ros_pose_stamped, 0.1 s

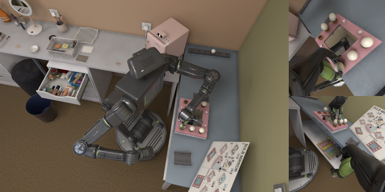R 237 -244 65, -18 20 -96, 65 76 3, 26, tips 15 18 124, 15 75 126, 6 43 74, -10 40 66, -21 39 59. L 347 45 88, 10 -34 -94, 22 -91 35, 31, tips 15 -21 124, 24 -67 125, 7 -68 125, -10 -42 56, -22 -42 51. Base. Camera 437 -542 1441, -29 40 -87, 81 59 0
right_pose: {position: {x: 0.2368, y: -0.2443, z: 0.0649}, orientation: {x: -0.343, y: -0.929, z: -0.063, w: 0.121}}
right_gripper: {position: 0.0264}
right_thumb: {thumb_x: 0.0148, thumb_y: 0.0180, thumb_z: 0.1243}
right_index: {index_x: 0.0150, index_y: 0.0754, index_z: 0.1257}
right_middle: {middle_x: 0.0064, middle_y: 0.0434, middle_z: 0.0740}
right_ring: {ring_x: -0.0099, ring_y: 0.0397, ring_z: 0.0657}
right_little: {little_x: -0.0210, little_y: 0.0392, little_z: 0.0594}
left_pose: {position: {x: 0.3475, y: 0.0452, z: 0.0881}, orientation: {x: 0.977, y: 0.120, z: 0.027, w: 0.176}}
left_gripper: {position: 0.0310}
left_thumb: {thumb_x: 0.0146, thumb_y: -0.0214, thumb_z: 0.1244}
left_index: {index_x: 0.0240, index_y: -0.0670, index_z: 0.1254}
left_middle: {middle_x: 0.0066, middle_y: -0.0678, middle_z: 0.1248}
left_ring: {ring_x: -0.0101, ring_y: -0.0425, ring_z: 0.0558}
left_little: {little_x: -0.0218, little_y: -0.0418, little_z: 0.0506}
base: {forward: 0.0000, left: 0.0000, turn_left: 0.000}

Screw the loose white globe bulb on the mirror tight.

right_pose: {position: {x: 0.2370, y: -0.2443, z: 0.0649}, orientation: {x: -0.343, y: -0.929, z: -0.064, w: 0.121}}
right_gripper: {position: 0.0262}
right_thumb: {thumb_x: 0.0148, thumb_y: 0.0175, thumb_z: 0.1243}
right_index: {index_x: 0.0150, index_y: 0.0751, index_z: 0.1257}
right_middle: {middle_x: 0.0064, middle_y: 0.0434, middle_z: 0.0742}
right_ring: {ring_x: -0.0099, ring_y: 0.0398, ring_z: 0.0658}
right_little: {little_x: -0.0216, little_y: 0.0392, little_z: 0.0590}
left_pose: {position: {x: 0.3467, y: 0.0441, z: 0.0883}, orientation: {x: 0.948, y: 0.263, z: 0.055, w: 0.174}}
left_gripper: {position: 0.0390}
left_thumb: {thumb_x: 0.0156, thumb_y: -0.0164, thumb_z: 0.1244}
left_index: {index_x: 0.0240, index_y: -0.0720, index_z: 0.1254}
left_middle: {middle_x: 0.0066, middle_y: -0.0728, middle_z: 0.1248}
left_ring: {ring_x: -0.0103, ring_y: -0.0413, ring_z: 0.0557}
left_little: {little_x: -0.0214, little_y: -0.0419, little_z: 0.0505}
base: {forward: 0.0001, left: -0.0002, turn_left: 0.000}
